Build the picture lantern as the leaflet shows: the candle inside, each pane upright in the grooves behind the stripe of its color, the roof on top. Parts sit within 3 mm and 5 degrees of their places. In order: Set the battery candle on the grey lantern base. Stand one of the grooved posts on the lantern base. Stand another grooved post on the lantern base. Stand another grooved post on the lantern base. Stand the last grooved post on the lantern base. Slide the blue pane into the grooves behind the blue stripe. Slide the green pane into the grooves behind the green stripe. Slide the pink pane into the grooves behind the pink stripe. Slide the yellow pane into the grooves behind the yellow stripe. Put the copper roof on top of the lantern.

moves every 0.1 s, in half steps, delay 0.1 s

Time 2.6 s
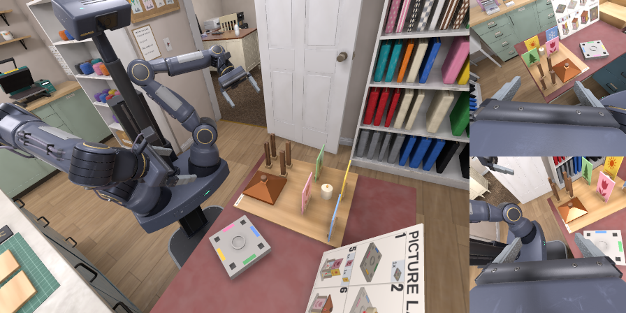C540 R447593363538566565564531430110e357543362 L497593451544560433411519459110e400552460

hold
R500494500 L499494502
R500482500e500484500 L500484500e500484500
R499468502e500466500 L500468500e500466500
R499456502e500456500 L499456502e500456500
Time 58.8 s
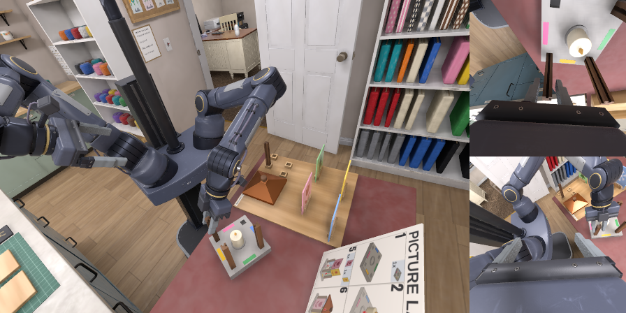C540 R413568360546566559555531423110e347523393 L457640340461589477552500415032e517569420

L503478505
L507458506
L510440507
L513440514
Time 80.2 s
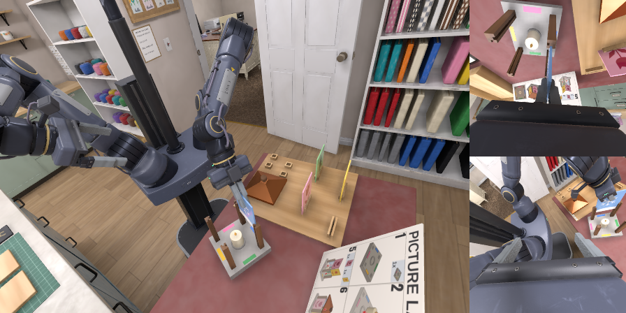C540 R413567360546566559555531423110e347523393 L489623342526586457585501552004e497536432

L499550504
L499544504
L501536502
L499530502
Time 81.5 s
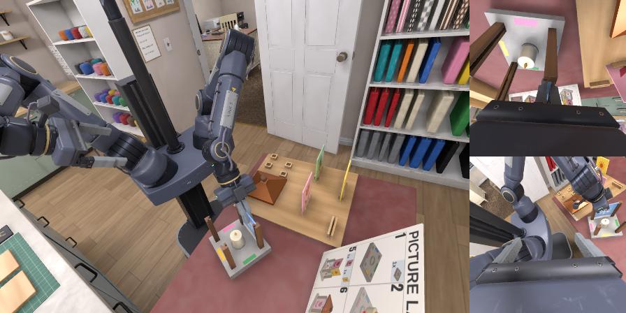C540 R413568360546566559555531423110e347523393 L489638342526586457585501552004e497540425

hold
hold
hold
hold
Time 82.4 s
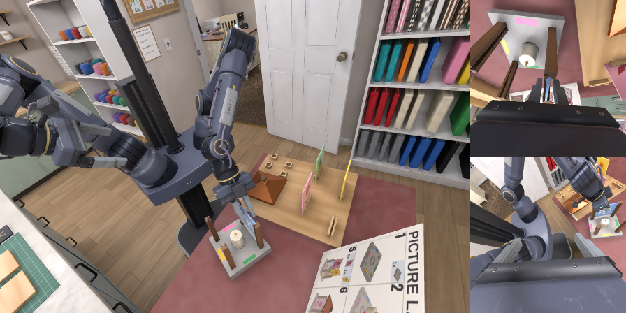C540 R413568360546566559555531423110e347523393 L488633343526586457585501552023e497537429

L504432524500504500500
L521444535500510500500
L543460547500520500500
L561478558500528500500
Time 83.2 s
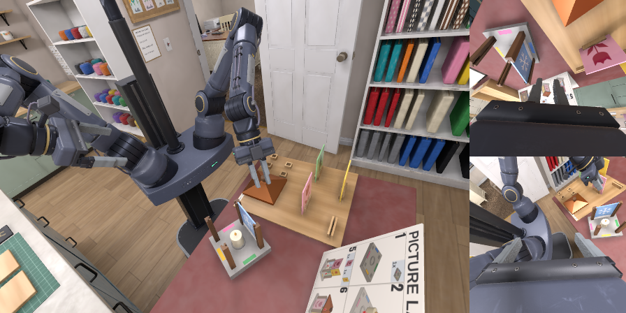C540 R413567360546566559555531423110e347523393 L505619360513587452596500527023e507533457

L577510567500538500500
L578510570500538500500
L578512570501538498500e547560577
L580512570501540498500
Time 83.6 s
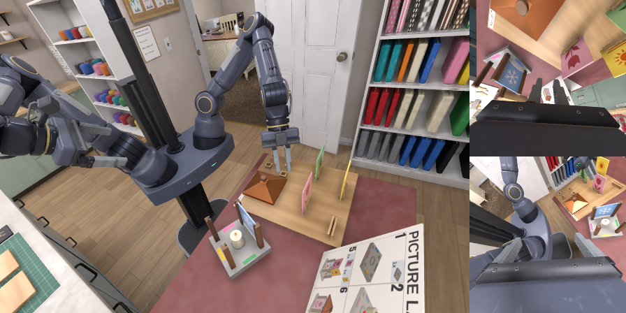C540 R413567360546566559555531423110e347523393 L522622374499587450600501499023e517540476

L578512570500538500500
L580512570500538500500
L576512569501538498500
L574510568501536498500
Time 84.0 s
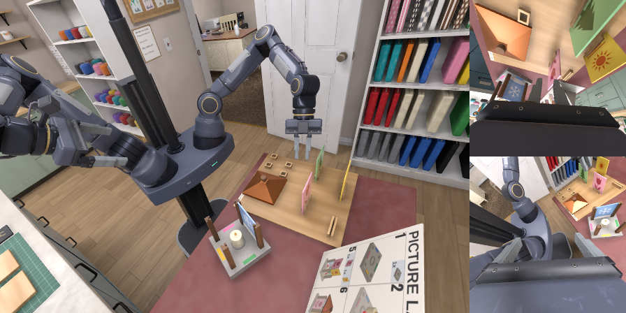C540 R414567360546566559555531423110e347523393 L540624389485587452596500471023e526554489

L568510562502530499500
L558512552502522499500e516540511
L546518538501512498500
L529520523500506500500
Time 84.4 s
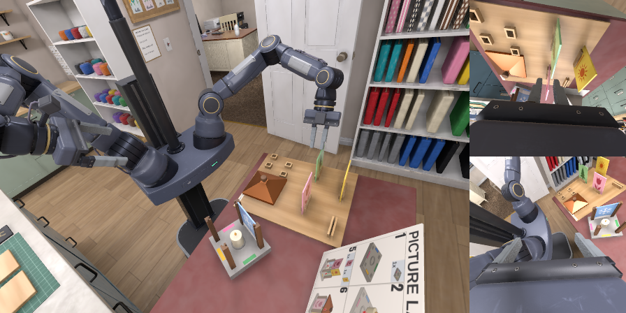C540 R414567360546566559555531423110e347523393 L556627403475587458586500450023e530566494

L512516510
L501512502
hold
hold
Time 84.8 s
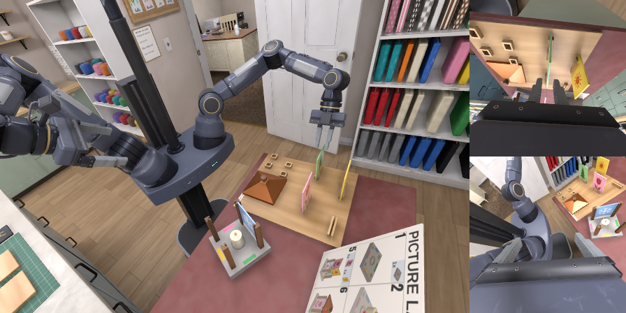C540 R414567360546566559555531423110e347523393 L559631405474587458586500448023e531568494

hold
hold
L498498499
L496498499
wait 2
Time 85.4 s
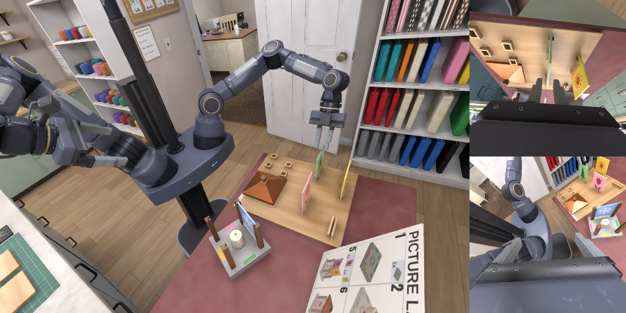C540 R414567360546566559555531423110e347523393 L559631404475587458586500448023e531568494

hold
L498506499
L497516497
L494528492
L494536490
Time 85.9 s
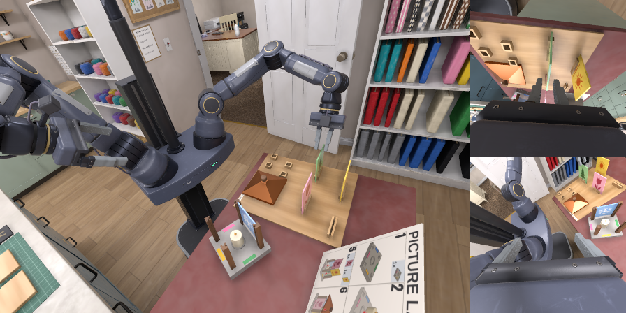C540 R414567360546566559555531423110e347523393 L558633404474587458586500448023e532569493

L494538492
L493532494
L495518496
L498508499501498498478
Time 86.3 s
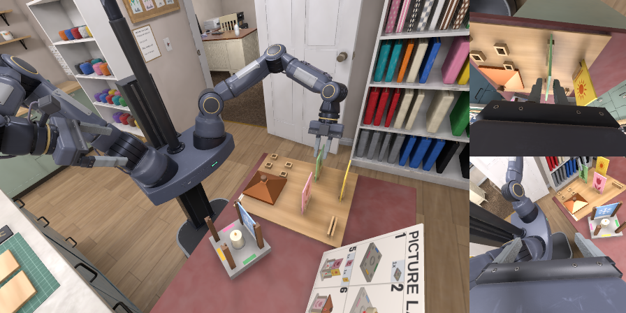C540 R414567360546566559555531423110e347523393 L557641402474587458586500448023e533573492

L498504499
L498502499500500500500
hold
hold
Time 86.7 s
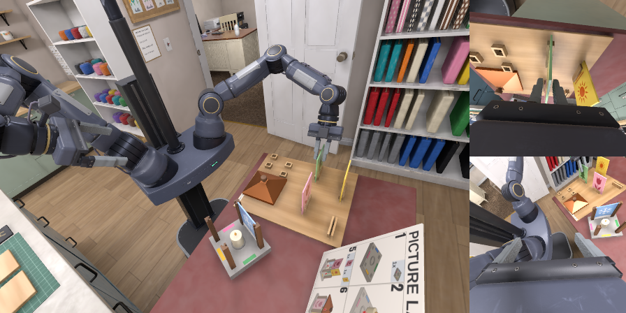C540 R414567360546566559555531423110e347523393 L557642402475587458586500449013e534573492

L498498501
hold
L498490501
L498478501
L498460501
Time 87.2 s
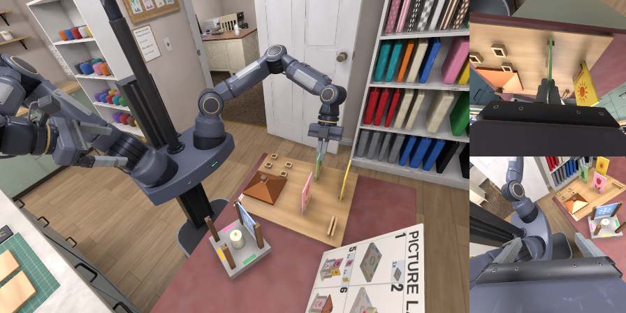C540 R414567360546566559555531423110e347523393 L557641402475587458586500449004e533572492

L498444499e491480502
L495422496500502500500
L488406490500504500500
L477400479500508500500
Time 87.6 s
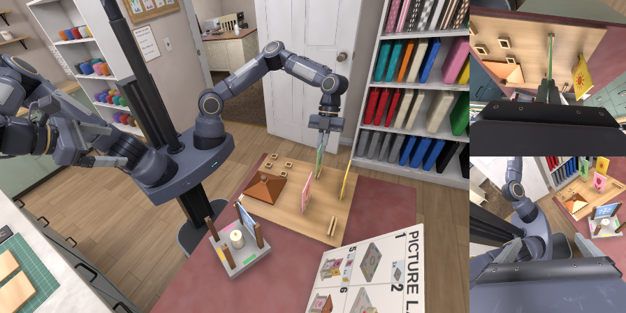C540 R414567360546566559555531423110e347523393 L557630401475587458586500448004e531568492

L464404465500512500500
L451414451500514500500
L441430442500514500500e500480456
L431444433498514499500
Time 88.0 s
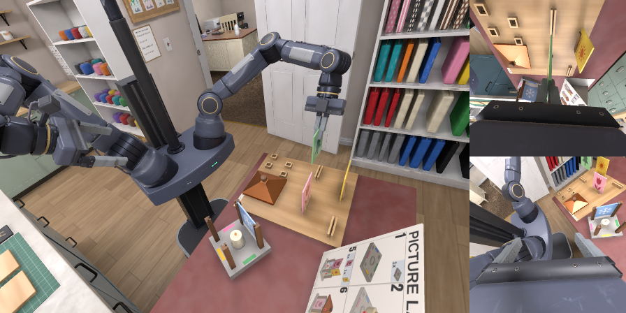C540 R414567360546566559555531423110e347523393 L549608393471587461581500441004e529558484

L425456427498514499500
L423470425500514500500
L424480423500514500500
L421486420500514500500e503504428
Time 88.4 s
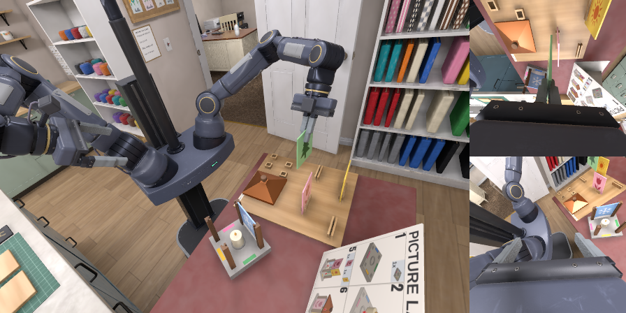C540 R414567360546566559555531423110e347523393 L535601379468587464575500434004e528555475

L424494423500512500500e501510428
L424498423498512499500
L423502425498514499500
L420502422498514499500
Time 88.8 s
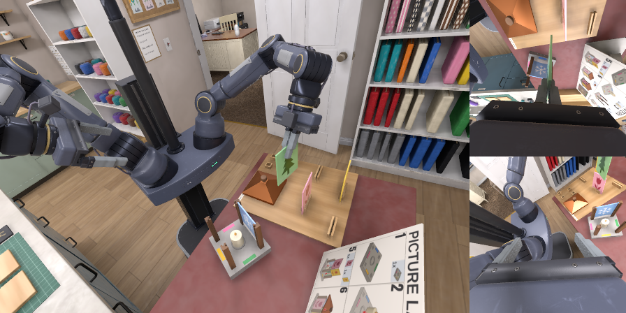C540 R414568360546566559555531423110e347523393 L518599362464588467568500426004e528556459

L420502422500514500500
L422502422500514500500
L425502425498512499500e472520413
L429502428498512499500
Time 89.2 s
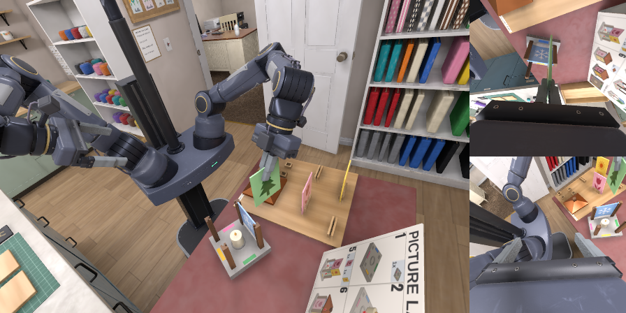C540 R413567360546566559555531423110e347523393 L499600343461588472558500419004e522560435

L435502436499510502500
L443502445499506502500
L453504454498504499500
L465510468
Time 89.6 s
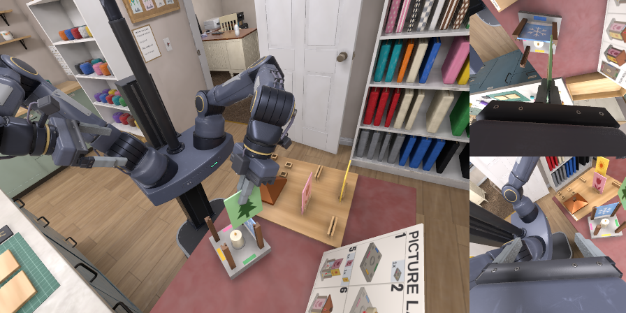C540 R413568360546566559555531423110e347523393 L486601330458587475553501415004e515562423

L477518479
L490520491
L498514499
hold
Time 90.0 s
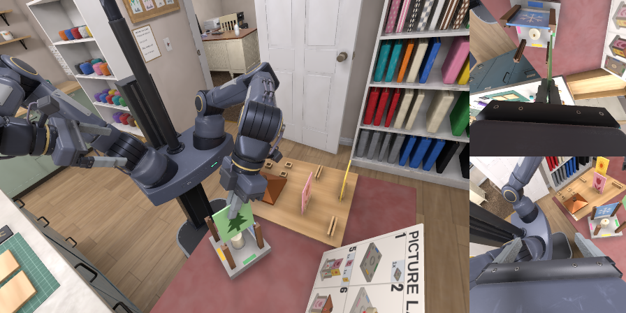C540 R413568360546566559555531423110e347523393 L481605324458587474552500415004e512564417

hold
L499498504
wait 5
L501498504
L503498505
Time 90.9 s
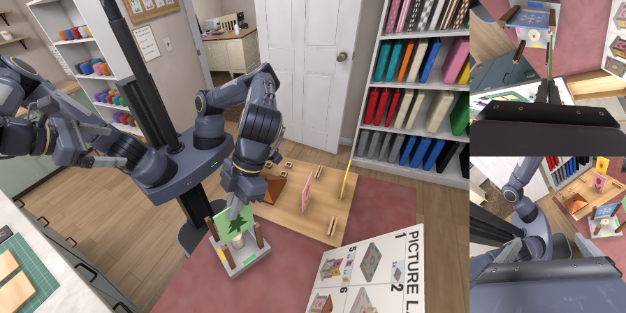C540 R413568360546566559555531423110e347523393 L481606325458587474552500415004e512564417

hold
hold
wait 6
L499500502
L498504501
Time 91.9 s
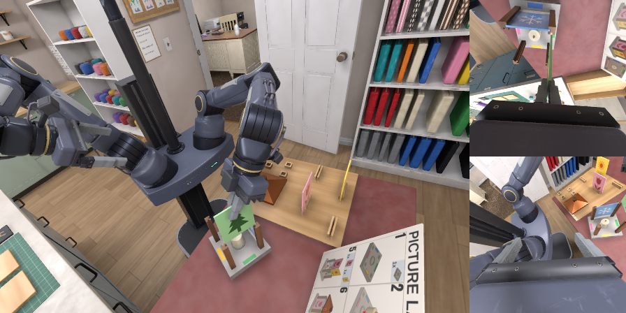C540 R413567360546566559555531423110e347523393 L481606325458587474552500415004e512564418

L498506501
L499508504
L501510504
L499510504
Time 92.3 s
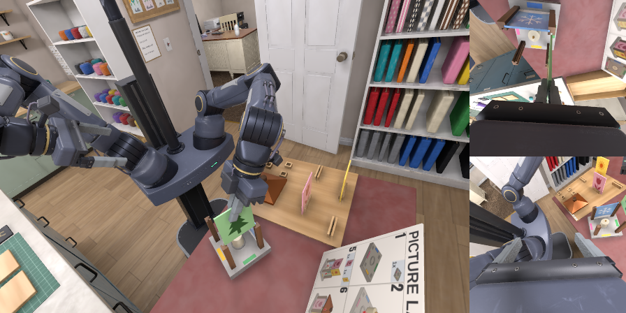C540 R413567360546566559555531423110e347523393 L481608325458587474552500415004e512565418

L499508502
L499506502
L501506502
L501506504
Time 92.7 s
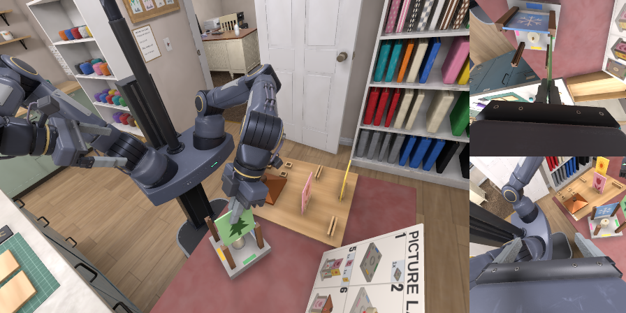C540 R413568360546566559555531423110e347523393 L481610324458587474552500415004e513566417

L501504504
hold
L499500502
hold
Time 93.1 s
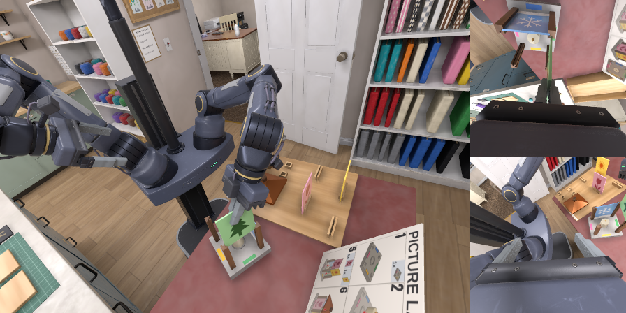C540 R413567360546566559555531423110e347523393 L481611325458587474552500415004e513566418

hold
L499502504
L499508504
L501520504
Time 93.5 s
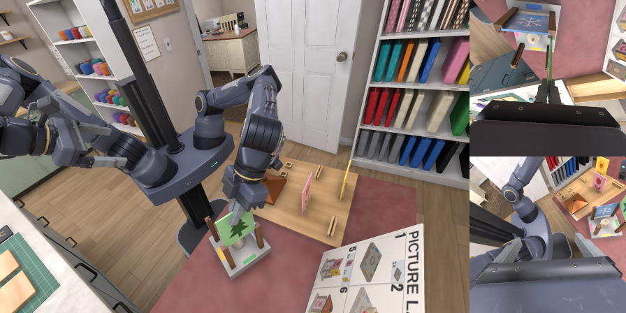C540 R413567360546566559555531423110e347523393 L481612325459587474552500415004e513566418

L501532502e511522499
L499544502
L499550504
L499554504
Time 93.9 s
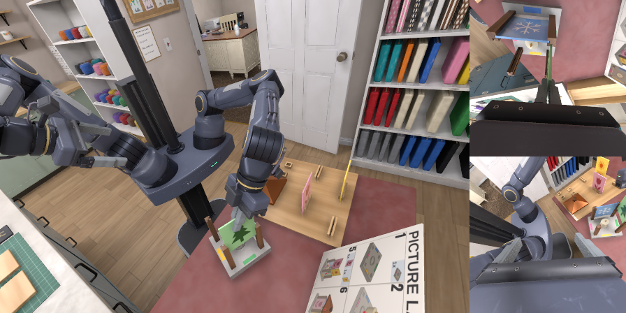C540 R413567360546566559555531423110e347523393 L481620324458587474552500415004e515570417

L499554502
L499552504
L501544504
L501536502
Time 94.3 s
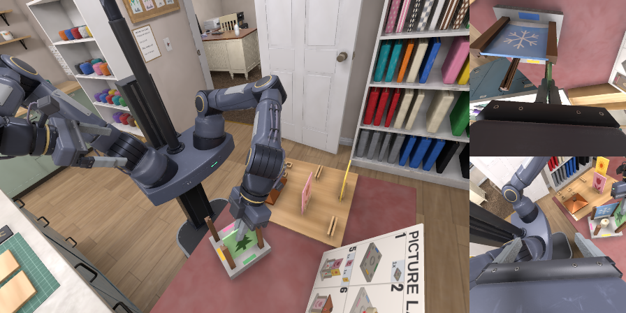C540 R413568360546566559555531423110e347523393 L481631325458587474552500415004e517575417

L499528502
L499520502
L499514504
L499508504
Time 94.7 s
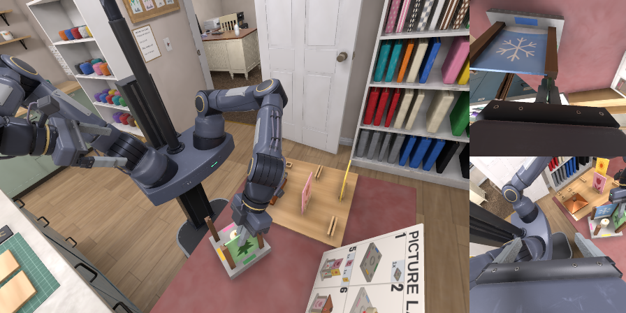C540 R413567360546566559555531423110e347523393 L481638325458587474552500415004e518578417

L499502502
L501500502
hold
hold
L499500502500502500519
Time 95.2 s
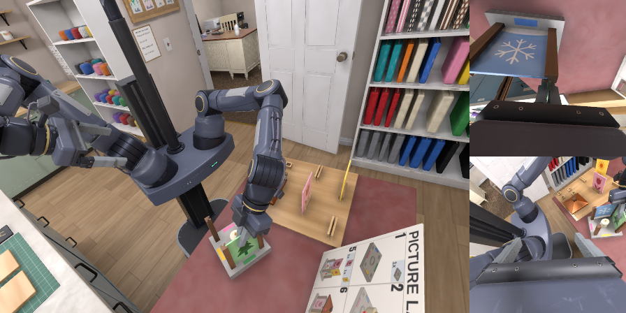C540 R413567360546566559555531423110e347523393 L481638325458587474552500415004e518578417

hold
L499500502500500500500
hold
hold
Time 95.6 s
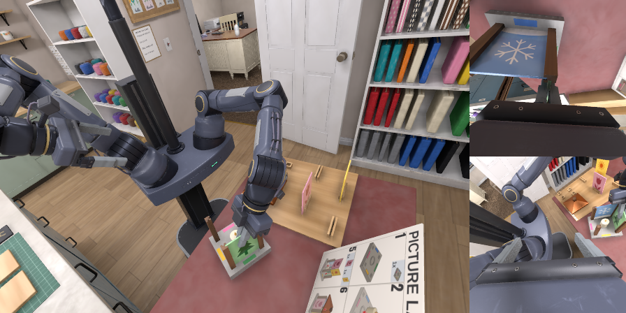C540 R413568360546566559555531423110e347523393 L481638325458587475552500414004e518579417

hold
L499496504
L501488504
L503478505
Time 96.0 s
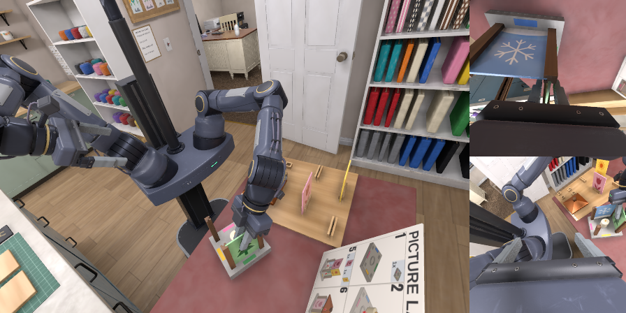C540 R413568360546566559555531423110e347523393 L481639325458587475552500414023e518579417

L507460506
L510444509e502482509
L515442513
L523450521500498500500
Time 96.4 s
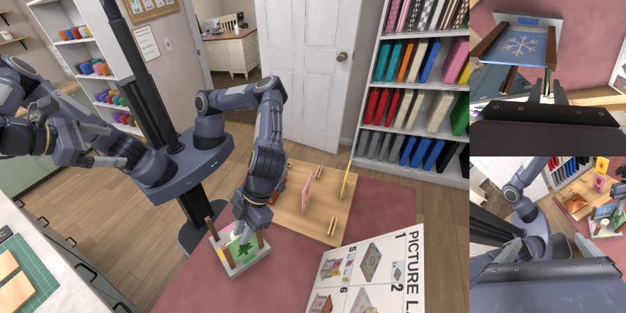C540 R413567360546566559555531423110e347522393 L483629326458587475552500415023e518574419

L538468535500492500500
L555488549500486500500
L571498559500482500500
L577502567500480500500
